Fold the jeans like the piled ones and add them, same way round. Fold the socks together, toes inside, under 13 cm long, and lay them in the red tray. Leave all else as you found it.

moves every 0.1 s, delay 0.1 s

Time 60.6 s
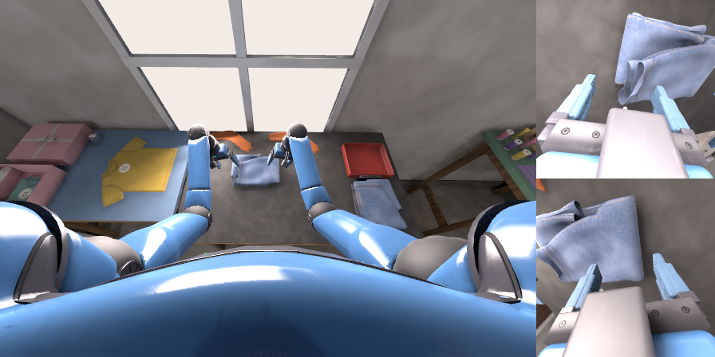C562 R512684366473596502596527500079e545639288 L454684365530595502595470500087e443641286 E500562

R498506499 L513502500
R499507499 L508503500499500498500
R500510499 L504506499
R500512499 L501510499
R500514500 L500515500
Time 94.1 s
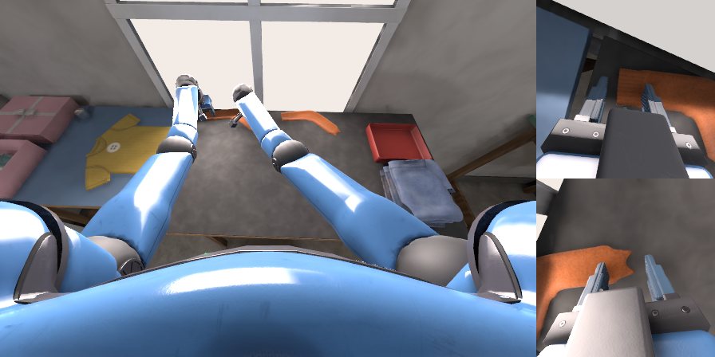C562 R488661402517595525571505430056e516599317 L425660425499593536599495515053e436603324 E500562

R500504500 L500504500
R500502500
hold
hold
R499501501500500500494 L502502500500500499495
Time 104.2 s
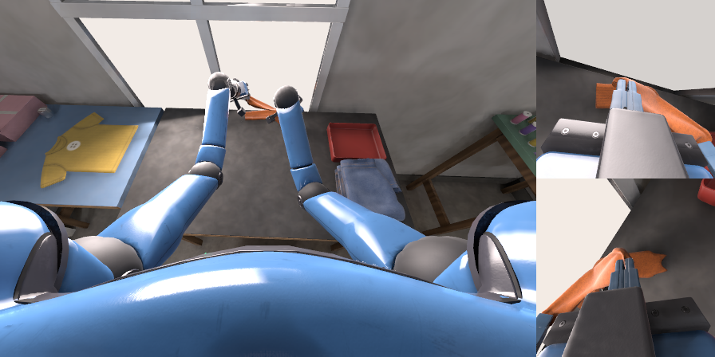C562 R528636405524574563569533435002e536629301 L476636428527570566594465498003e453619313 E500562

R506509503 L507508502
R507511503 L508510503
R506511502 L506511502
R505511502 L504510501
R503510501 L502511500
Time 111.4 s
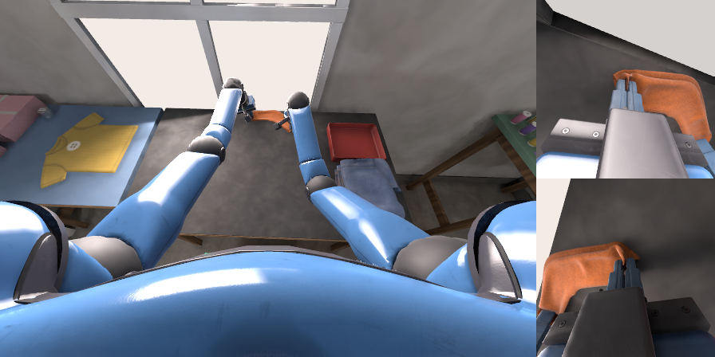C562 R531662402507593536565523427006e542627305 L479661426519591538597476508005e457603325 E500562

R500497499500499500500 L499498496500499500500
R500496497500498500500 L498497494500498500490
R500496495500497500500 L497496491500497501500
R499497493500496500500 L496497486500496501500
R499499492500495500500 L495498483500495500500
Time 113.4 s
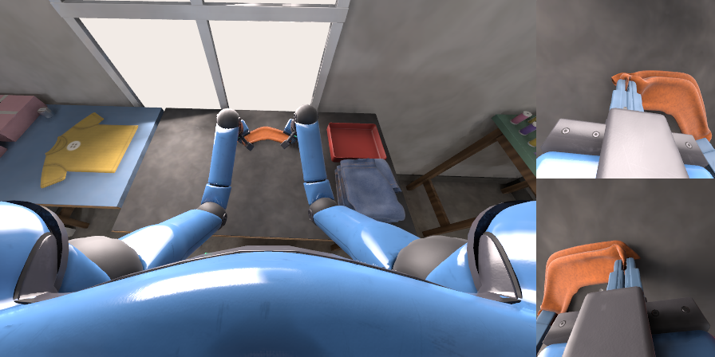C562 R527660384492593536588523459006e545638291 L470660384503591542586476546004e455640287 E500562

R498500495500497500500 L498500489500496500500
R499500497500498500500 L499500492
R499500498 L499500495
R500500499500499500500
hold
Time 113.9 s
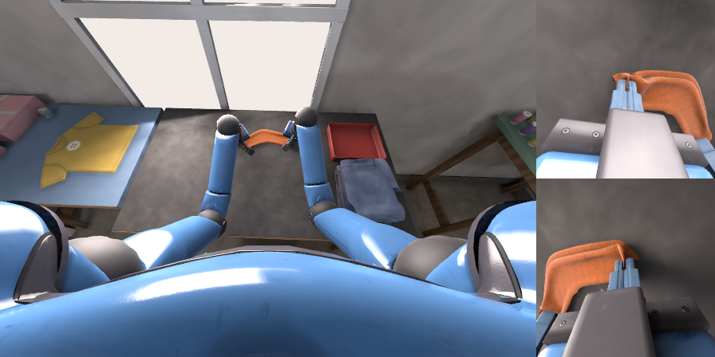C562 R526660381490593535590523464004e546639289 L469660378500591542583476550004e454642283 E500562

hold
L500500500500499500500
hold
hold
hold
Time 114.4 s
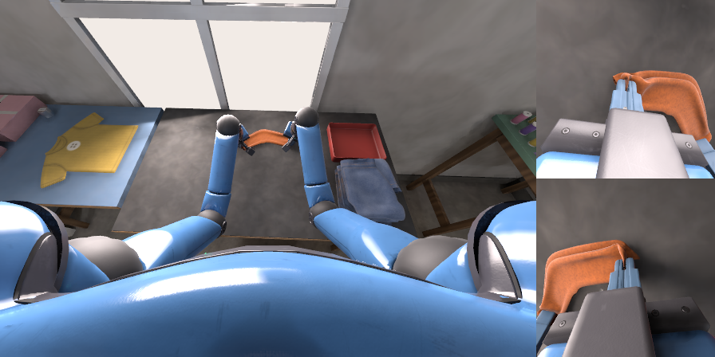C562 R526660381490593535590523464004e546639289 L469660378500591542583476551004e454642283 E500562

hold
Re500495497 Le500494498
Re501491495 L500500500e499490496
R499501499e501488494 Le499487495
Re501487494 L500501499e499486494
R500500500e501485494 Le499484494
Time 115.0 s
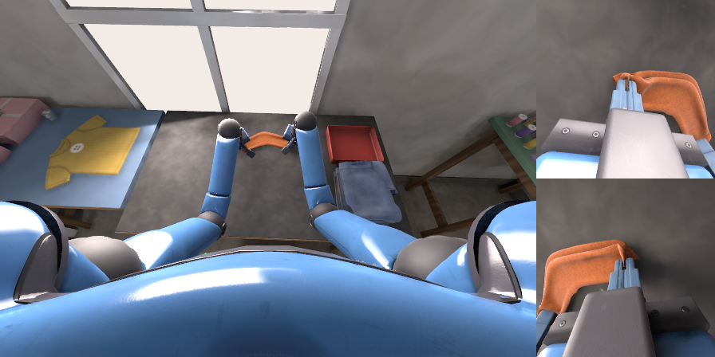C562 R526665381490593535590523464004e546640288 L469665378500591542583476551004e454643282 E500562

Re501485494 Le499484494
Re501485495 Le499485495
Re501487496 L500499500500500500500e499486496
R500499500e501489497 Le500489497
Re501493498
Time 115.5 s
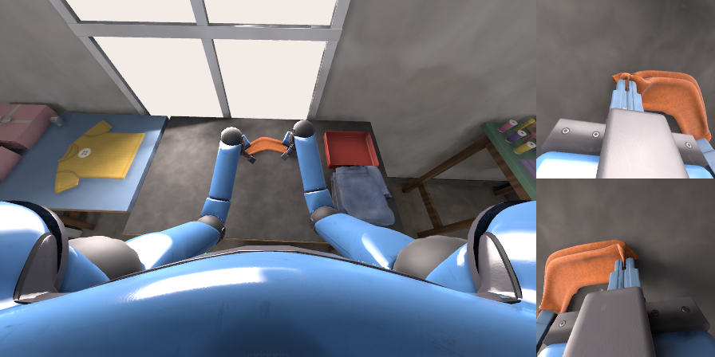C562 R526675381490593535590523464004e546642285 L469674378500591542583476551004e453645279 E500562

R500499500
hold
hold
hold
R499494500501499502500 L500499500502501497500
R498490500501498503500 L500499500504502494500
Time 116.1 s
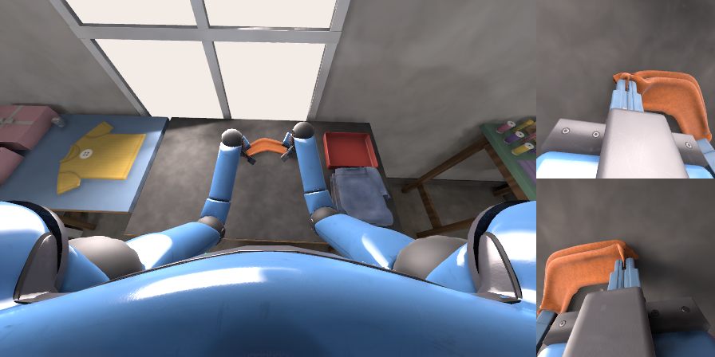C562 R526676381490593536590524464004e547641284 L469676378501591542583476550004e453644278 E500562

R496489500501498503500 L500499500504502492500
R495488501501498503500 L500499500504502492500
R494489502501497503500 L500500500505502492500
R494490502501497503500 L500500500505502492500
R492490502500497499500 L500499500504502492500
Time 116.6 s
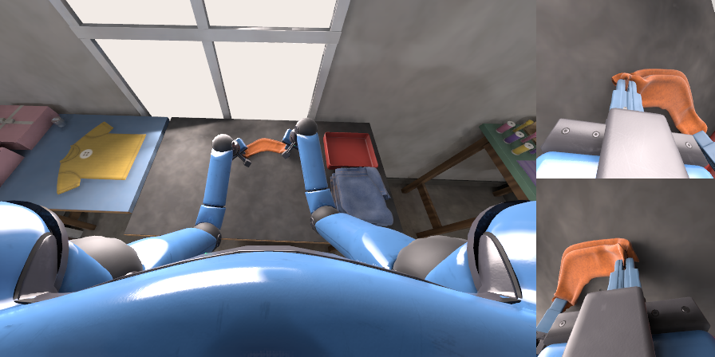C562 R524670382483591537590530469004e547641285 L469676378516586549580460544004e450646273 E500562

R491490502499496494500 L500499500504501492500
R488490503498495492500 L500500500504501492500
R486491504497496492500 L500500499505502492500
R484493504497496492500 L500499500505502492500
R484495503498495492500 L500499500504502492500
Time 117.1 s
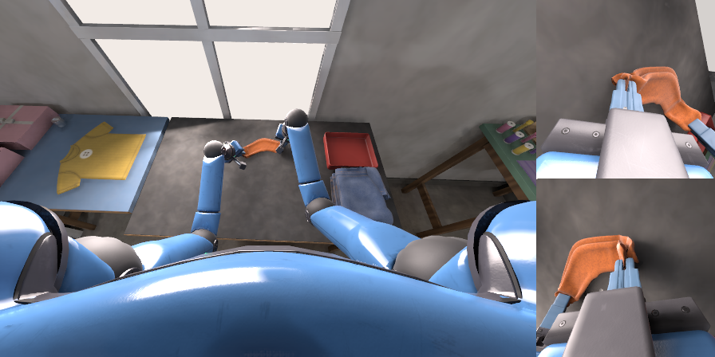C562 R517665384490594533595518475004e543637291 L469676378530578555574445538004e448648268 E500562

R485498503498495491500 L500499500504502493500
R485500503498496490500 L500499499505502493500
R485501502499496489500 L500499499505502492500
R485502502499496489500 L499499500504502492500
R486502503498497490500
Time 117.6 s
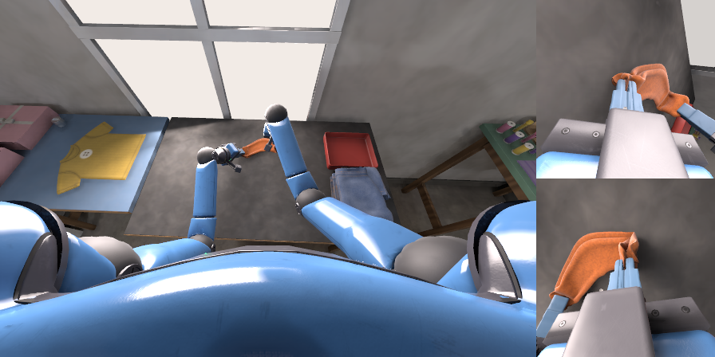C562 R509665385506595529599499483004e534632296 L469675378542568560567432530004e446649264 E500562

R487503502498497490500
R489504502499497491500
R490505502499497492500
R490506501499497493500
R491507501500498493500
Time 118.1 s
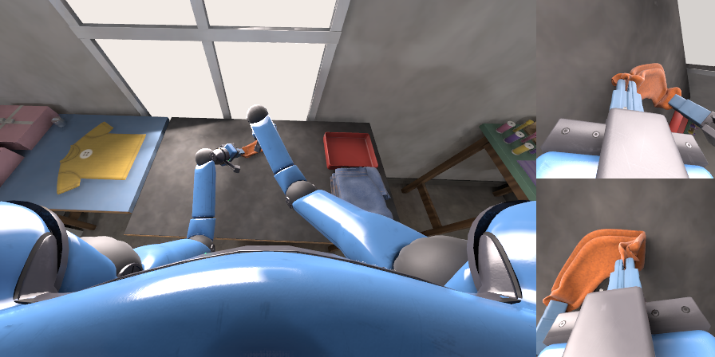C562 R502667387521594527598481489004e526626300 L469675378544566560565430529004e446649264 E500562

R492508501500498492500
R493508501499498493500
R496505500499498496500
R499501500500499499500
hold
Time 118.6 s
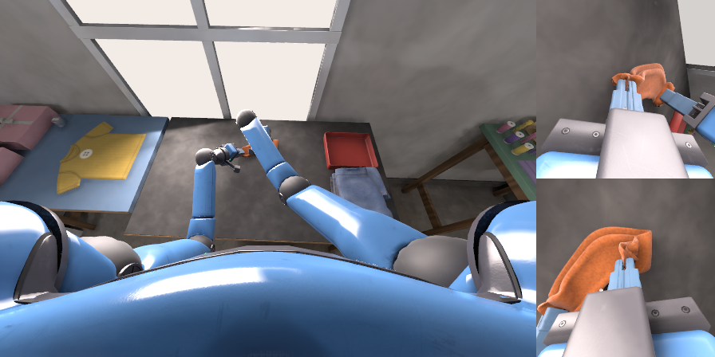C562 R499671387530591527595471492004e521622302 L469675378544566560565430529004e446649264 E500562

hold
R500503500500500502500
R499506500500500504510
R499504500500500504505
R500501500501500503511
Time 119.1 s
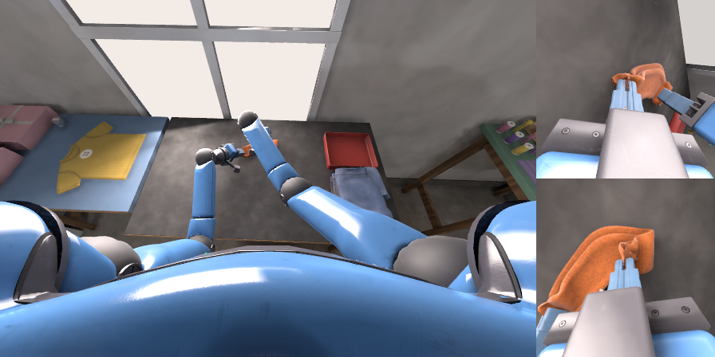C562 R499673387527593527596475492004e522623302 L469675378544566560565430529004e446649264 E500562

R500499500501500503500
R500499499500500503518
R500499500500500503500
R499500500500500503500
R496500500501500506500
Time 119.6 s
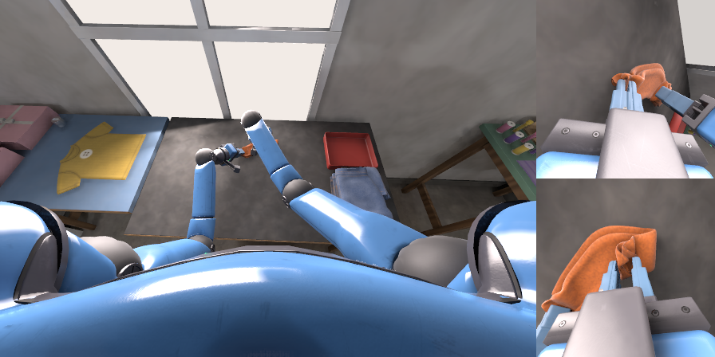C562 R498672387521594528598480492022e524624301 L469675378544566560565430529004e446649264 E500562

R493500500501500509500
R490500500501500510500
R487500501501500510500
R486500501500500510500
R486500501501500510500
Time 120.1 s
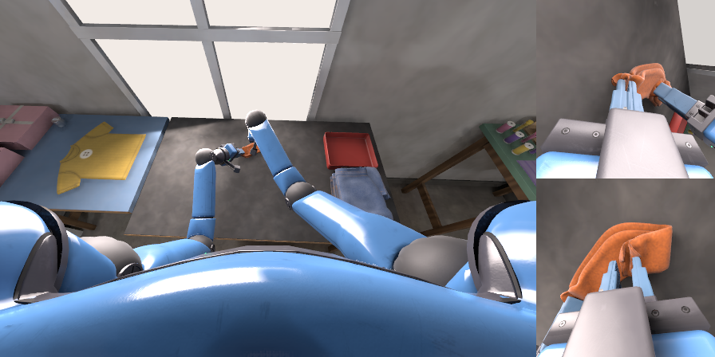C562 R493673387505596529600497492022e526627300 L469675378544566560565430529004e446649264 E500562

R488500501501500511500
R491499500501500510503
R496495499500500507500
R499490499499499505506
R500485500499499504500
